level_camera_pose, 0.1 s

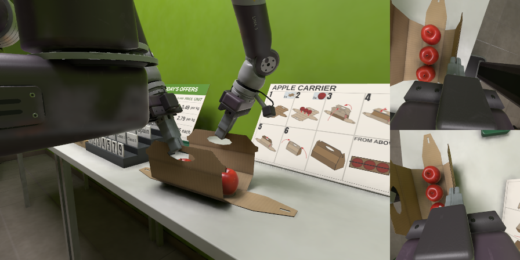R 73 144 669, -39 87 30, 59 -1 81, 1. L -45 145 544, 40 86 -30, -59 0 -80, 1. Base. Camera 277, 0 20 98, 100 1 0
R518536417461587530559499581001 L489536386540586470441500420001 B500500500

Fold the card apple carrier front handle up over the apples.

R515536414460587529559500581003 L492536390541586471441501420000
